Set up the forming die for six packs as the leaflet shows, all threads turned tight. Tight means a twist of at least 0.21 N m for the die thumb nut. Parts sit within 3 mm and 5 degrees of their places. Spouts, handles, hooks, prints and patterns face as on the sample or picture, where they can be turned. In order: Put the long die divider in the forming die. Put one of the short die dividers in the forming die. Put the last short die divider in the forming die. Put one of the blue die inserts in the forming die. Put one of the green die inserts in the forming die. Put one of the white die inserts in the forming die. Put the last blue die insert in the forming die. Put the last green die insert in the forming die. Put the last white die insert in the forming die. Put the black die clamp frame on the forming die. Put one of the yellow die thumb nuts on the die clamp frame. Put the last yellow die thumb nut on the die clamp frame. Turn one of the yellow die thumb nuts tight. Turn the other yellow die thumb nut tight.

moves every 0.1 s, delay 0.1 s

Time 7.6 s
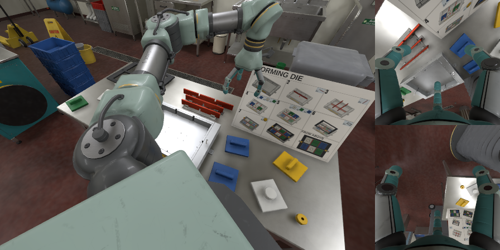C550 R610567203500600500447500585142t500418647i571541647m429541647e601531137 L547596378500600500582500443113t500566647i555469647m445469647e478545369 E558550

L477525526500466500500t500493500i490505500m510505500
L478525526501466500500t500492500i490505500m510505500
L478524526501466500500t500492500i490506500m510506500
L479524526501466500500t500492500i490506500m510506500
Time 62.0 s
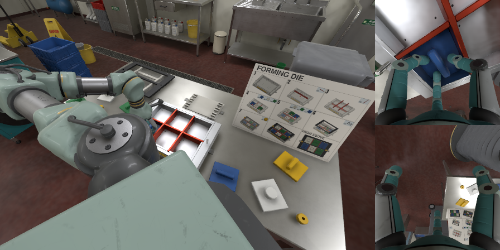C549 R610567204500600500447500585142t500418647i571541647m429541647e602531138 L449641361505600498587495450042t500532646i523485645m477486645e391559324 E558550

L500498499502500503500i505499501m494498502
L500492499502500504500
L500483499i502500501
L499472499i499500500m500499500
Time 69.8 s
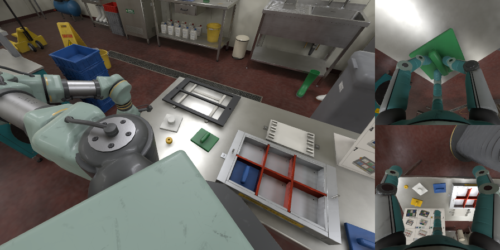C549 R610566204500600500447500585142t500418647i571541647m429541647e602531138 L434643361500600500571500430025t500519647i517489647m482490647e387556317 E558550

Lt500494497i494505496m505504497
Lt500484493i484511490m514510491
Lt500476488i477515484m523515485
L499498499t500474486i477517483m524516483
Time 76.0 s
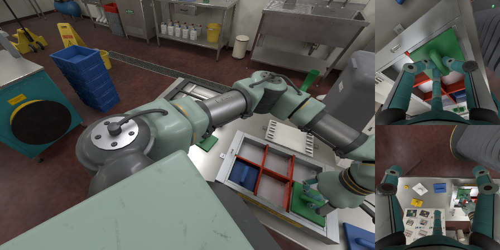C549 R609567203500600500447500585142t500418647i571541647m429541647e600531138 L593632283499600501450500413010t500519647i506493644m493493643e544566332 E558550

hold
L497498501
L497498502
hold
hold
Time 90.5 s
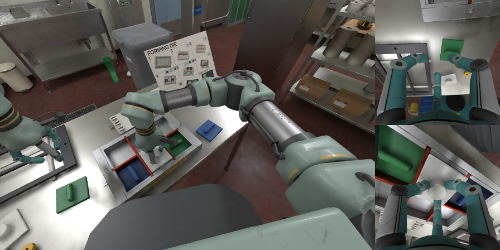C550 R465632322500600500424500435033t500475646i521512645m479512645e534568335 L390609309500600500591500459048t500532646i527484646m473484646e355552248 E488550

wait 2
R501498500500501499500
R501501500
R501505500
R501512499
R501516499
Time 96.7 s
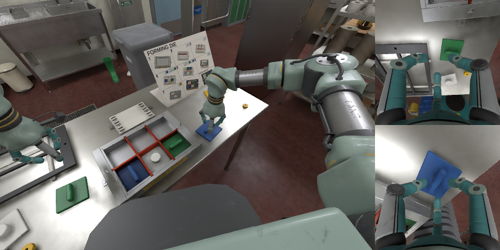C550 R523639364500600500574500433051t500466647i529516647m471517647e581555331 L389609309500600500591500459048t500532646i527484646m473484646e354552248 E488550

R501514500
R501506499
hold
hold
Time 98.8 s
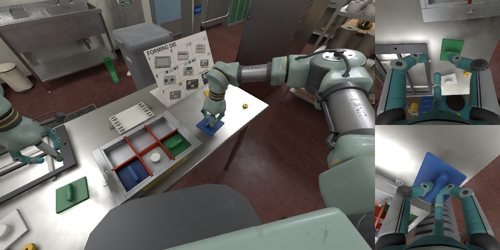C550 R523632364500600500574500433009t500482646i506508642m494508642e582553330 L389609308500600500591500459048t500532646i527484646m473484646e354552247 E488550

R501460499
R501474499
hold
R501495499
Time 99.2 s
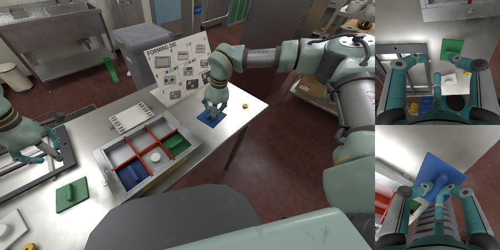C550 R523619364500600500574500433009t500482646i506509642m494509642e583544329 L389609309500600500591500459048t500532646i527484646m473484646e354552247 E488550

hold
hold
R491499498500493500500
R480500497500485501500
R466500497499476501500
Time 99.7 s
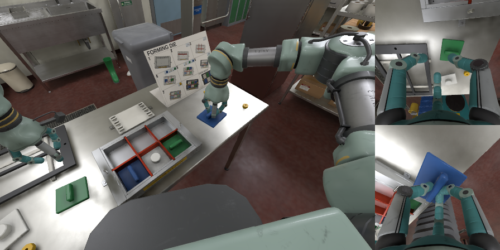C550 R523619364500600500575500434009t500482646i506509642m494509642e583544329 L389609308500600500591500459048t500532646i527484646m473484646e354552247 E488550

R459500497500470502500
R455500497500467502500
R454500496500466502500
R454500496500466502500
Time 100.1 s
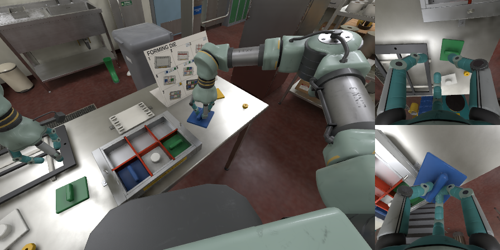C550 R510620363498600499592501462009t500482646i506509642m494509642e572544333 L389609308500600500591500459048t500532646i527484646m473484646e354552247 E488550

R455500496501466502500
R455501496501467502500
R455501496501467502500
R455501497501467502500
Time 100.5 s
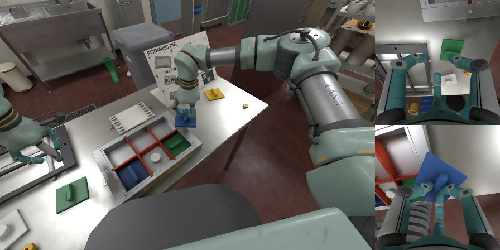C550 R493620362497600498600503502009t500482646i506509642m494509642e558544336 L389609308500600500591500459048t500532646i527484646m473484646e354552247 E488550

R455502497501466503500
R455506497501466503500
R457511496501467503500
R466518496501474502500
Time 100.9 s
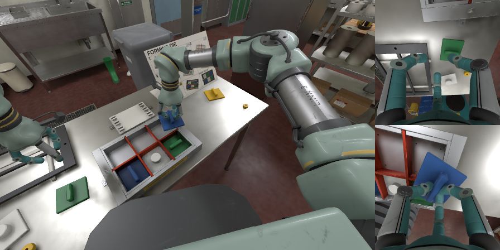C550 R477622361495600498591505541009t500482646i506509642m494509642e544546336 L390609308500600500591500459048t500532646i527484646m473484646e354552247 E488550

R477522497502482501500
R489519498501490501500
R496512499
R501505500
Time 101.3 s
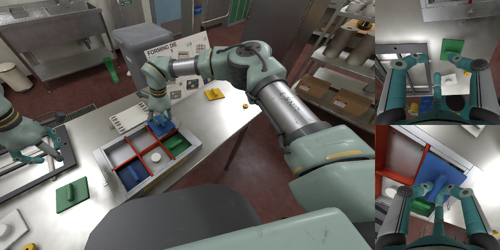C550 R467629361495600497577506563009t500482646i506509642m494509642e534551335 L390609308500600500591500459048t500532646i527484646m473484646e355552247 E488550

hold
hold
hold
R502499499
R503500499
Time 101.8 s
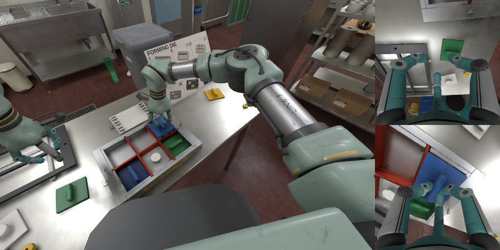C550 R467631361494600497577506564009t500482646i506509642m494509642e533553335 L390609308500600500591500459048t500532646i527484646m473484646e354552247 E488550

hold
R503500499
R502502499
R502506498
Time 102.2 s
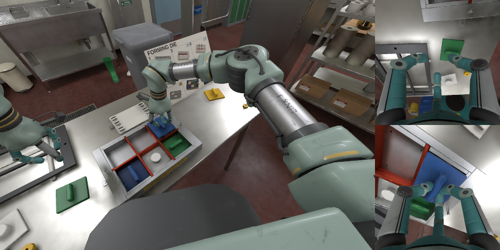C550 R467632361494600497577506564009t500482646i506509642m494509642e533553335 L390609308500600500591500459048t500532646i527484646m473484646e354552247 E488550

R502511498
R501516498
R501519499
R501518499
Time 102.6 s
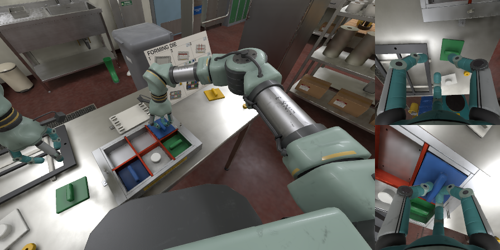C550 R467635361494600497577506564009t500482646i506509642m494509642e533555335 L390609308500600500591500459048t500532646i527484646m473484646e355552247 E488550

R502513499
R502507498
hold
R501499499
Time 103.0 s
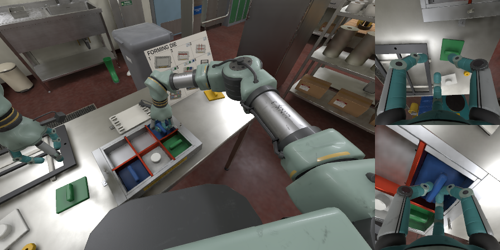C550 R467641361494600497577506564009t500482646i506509642m494509642e532559335 L390609308500600500591500459048t500532646i527484646m473484646e355552247 E488550

Rt500523487
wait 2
E509500
E532500
E566500
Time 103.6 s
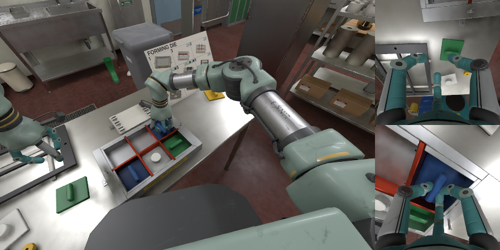C550 R468641361494600497577506563009t500482646i506509642m495509642e533559335 L390609309500600500591500458048t500532646i527484646m473484646e355552248 E489550

E599500
E620500
E624500
R501499498501500500500 E609500
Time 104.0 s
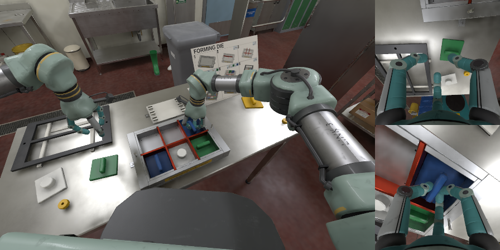C550 R512641363494600499594506535009t500482646i506509642m495509642e565559317 L421609339500600500572500431048t500532646i527484646m473484646e368552293 E508550

R501499498i485486487 E577500
Rm515486487
Ri486486487m514486487
hold
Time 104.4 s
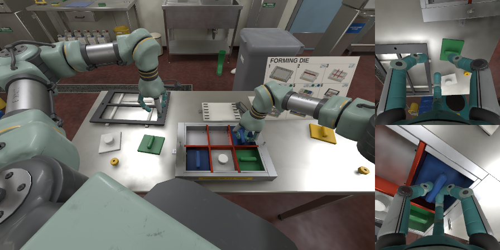C550 R560641348494600502600506498009t500482646i506509642m495509642e592559285 L467609359500600500542500409048t500532646i527484646m473484646e400552337 E530550

hold
Ri487486487m513486487
hold
Rt500522488i488487488m512487488 Lt500501500i502499500m498499500
Rt500511495i496493495m504493495 L499502496500496500500t500502500
Rt500499500i503500500m497500500 L496507493500489500500
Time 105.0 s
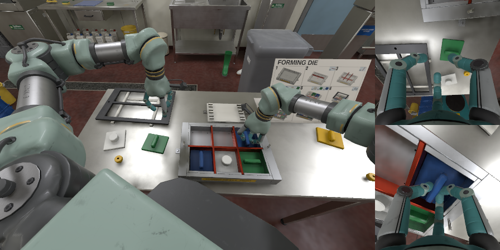C550 R562641346494600502600506495010t500483646i506509641m494509641e593559283 L470609360500600500540500408049t500533646i528484646m472484646e403552339 E531550

R500498498499500498500t500498500i505501501m495501501 L492514488500481500500t500501500
R499497498498500495500t500497500i506501501m494501501 L488519485500475500500
R499491499498500494500t500497500i505501501m495501501 L486523483500471500500
R499481499t500491500i511504502m489504502 L485524483501468500500
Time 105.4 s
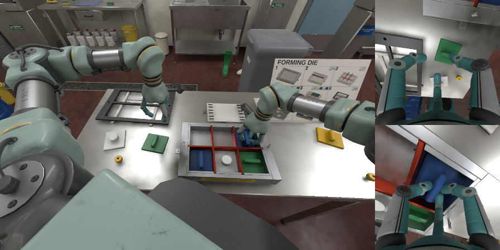C550 R562641346497600501600503495017t500479646i511510642m490510642e592559284 L467615356500600500559500420052t500534646i529483646m471483646e400555337 E531550

R502470494t500489500i515506503m485506503 L486524482500468500500
R505464486i514505503m486505503 L486523482500468500500
R510463473t500496500 L486523481500468500500
R515466460i505501502m495501502 L486523481500468500500
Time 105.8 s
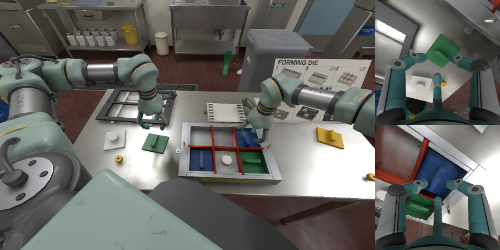C550 R563631344500600501600500495044t500469646i525515645m476515645e593552284 L462624351500600500585500448052t500534646i529483646m471483646e395559333 E531550

R518471449 L488524484500473500500
R520476443 L492524488500480500500
R521480441499500500500i499500500 L495521493500488500500
R521483440i499500500 L498515496
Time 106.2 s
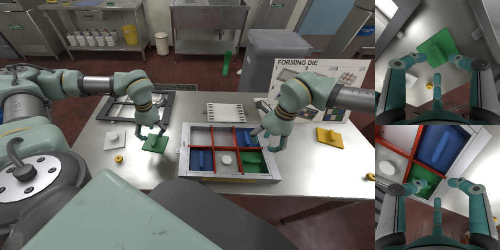C550 R569622327500600501600500495048t500468646i528516647m472516647e606542273 L458632346500600500597500476052t500534646i529483646m471483646e391562329 E531550

R521484440 L499508498
R521484440 L500503499
R521484440
R521484440
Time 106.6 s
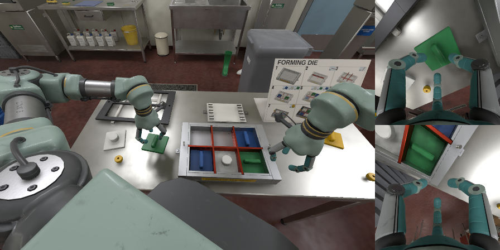C550 R577616307500600501600500495048t500468646i528516647m472516647e618537257 L457636346500600500598500479052t500534646i529483646m471483646e390563329 E531550

R521484441
R521484441
R519486447
R515488457
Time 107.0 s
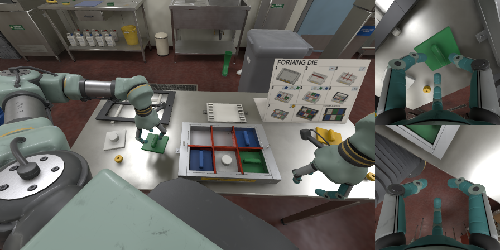C550 R584611287500600501600500495048t500468646i528516647m472516647e627533238 L457636346500600500598500479052t500534646i529483646m471483646e390563329 E531550

R510492472
R505496485
hold
hold
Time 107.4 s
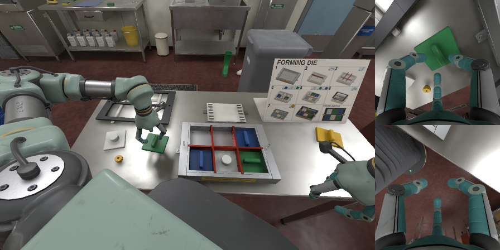C550 R587609278500600500600500495048t500468646i528516647m472516647e631532226 L457636346500600500598500479052t500534646i529483646m471483646e390563330 E531550

L500499499
hold
L500505498
L500514499501500501500
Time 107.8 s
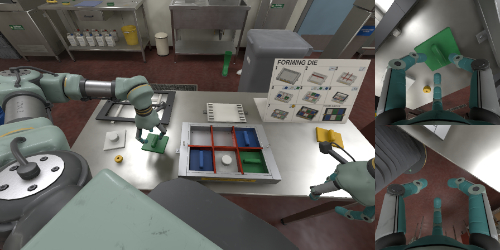C550 R587609278500600500600500495048t500468646i528516647m472516647e631532226 L457636346500600500598500479052t500534646i529483646m471483646e390563329 E531550

L500521500
L500522500
L500517499
hold
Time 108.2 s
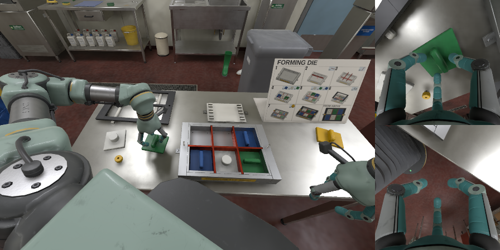C550 R587609278500600500600500495048t500468646i528516647m472516647e631532226 L457643346499600500598501479052t500534646i529483646m471483646e391566330 E531550

hold
hold
Lt500499500
Lt500491500i492504500m507504500
Lt500488500i490506500m510506500
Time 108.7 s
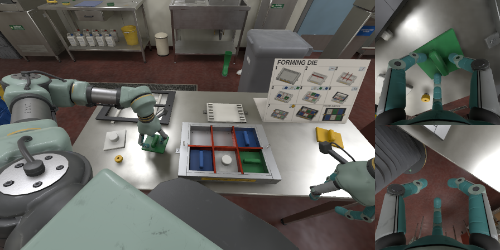C550 R587609278500600500600500495048t500468646i528516647m472516647e631532226 L457644346499600500598501479052t500534646i529483646m471483646e392567330 E531550

Lt500488500i490506500m510506500
Lt500488500i490506500m510506500
Lt500494500i495503500m505503500
Lt500494497i492505496m508504496
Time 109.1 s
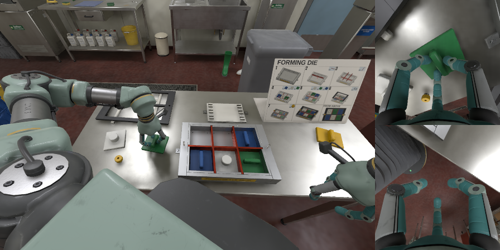C550 R587609278500600500600500495048t500468646i528516647m472516647e631532226 L457644346499600500598501479027t500520647i519489647m481489647e392567330 E531550

Lt500487492i483511489m517510489
Lt500479487i475516481m525516482
L500494499t500479488i480514485m519515486
L500488499t500477487i486514489m512514490
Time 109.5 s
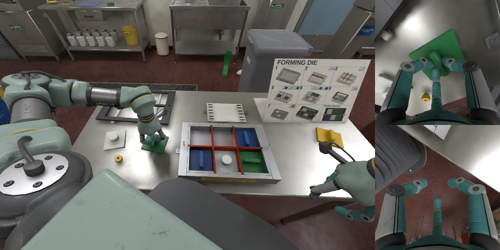C550 R587609278500600500600500495048t500468646i528516647m472516647e631532226 L457645346499600500598501479011t500518645i508492642m493491642e392567330 E531550

L500478499i489515491m510515492
L500468499i489516491m509516492
L500459499
L500453499i490517490m509517491
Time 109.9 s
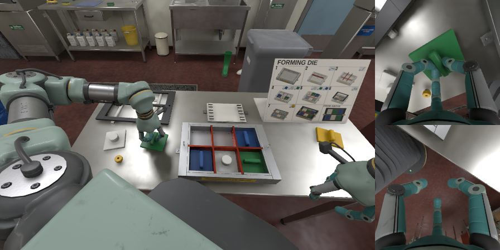C550 R587609278500600500600500495048t500468646i528516647m472516647e631532226 L457639346499600500598501479010t500518645i506492642m494492642e391565330 E531550

L500453499
L500456498
L500468498i492517490m507517491
L500481498
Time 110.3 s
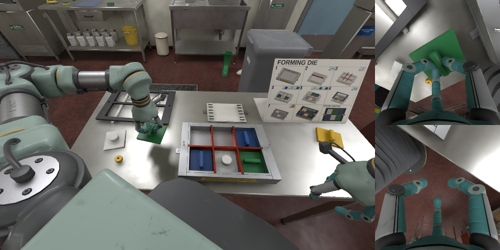C550 R587609278500600500600500495048t500468646i528516647m472516647e631532226 L457623347500600501598501479010t500518646i506492642m494492642e389560329 E531550

hold
Li493518491m506518491
hold
Lt500476486i494518491m505518492
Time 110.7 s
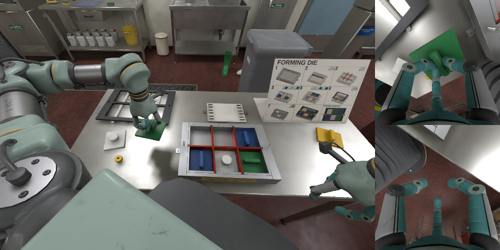C550 R587609278500600500600500495048t500468646i528516647m472516647e631532226 L457619346499600500598501479010t500519646i506493642m494493642e389559329 E531550

L509499499500505500500
L523499500500512500500i495518492m504518493
L540500501500520500500
L554500502500526500500t500475485i496518492m503518493
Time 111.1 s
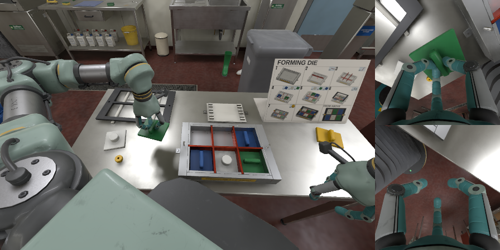C550 R587609278500600500600500495048t500468646i528516647m472516647e631532226 L462619347500600500596500471010t500519646i507493642m494493642e392559331 E531550

L562501501500531500500
L565501501500533500500i497519493m502518493
L565501500500533500500
L565500501500533500500
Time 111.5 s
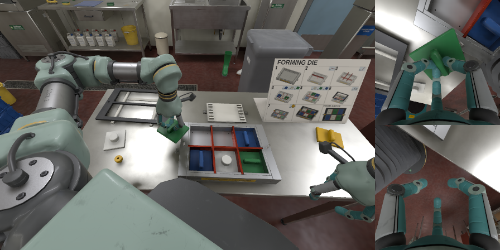C550 R587609278500600500600500495048t500468646i528516647m472516647e631532226 L482620348499600500579501439010t500519646i507494643m493493642e410561343 E531550

L565500501500533500500
L565500501500533500500
L565501501500533499500
L564503501500533499500
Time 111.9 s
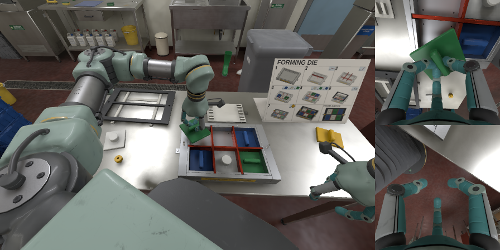C550 R587609278500600500600500495048t500468646i528516647m472516647e631532226 L505621348499600500549501413010t500520646i507494643m493494642e433560351 E531550

L564505502500533499500
L562509501500532500500
L553513501500527500500
L539518500500520499500t500473484i498518493m501518494
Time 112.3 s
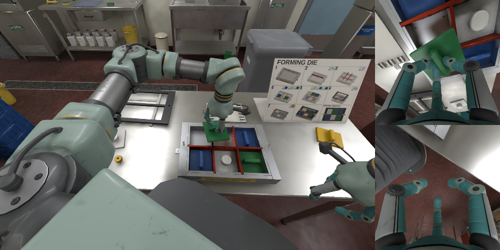C550 R587609278500600500600500495048t500468646i528516647m472516647e630532226 L527624349499600500512500401010t500520646i507494643m493494642e455559353 E531550

L521518500500512499500
L508513500500506499500
L501507500
L499503499
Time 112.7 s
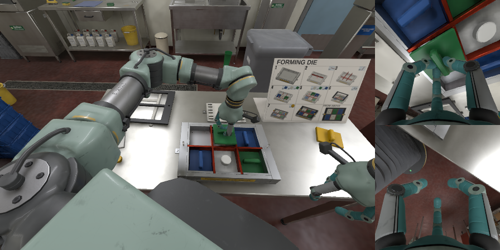C550 R587609278500600500600500495048t500468646i528516647m472516647e630532225 L535630350499600500497499400010t500520646i507494643m493494642e465562352 E531550

hold
hold
hold
L498499500
L496499501
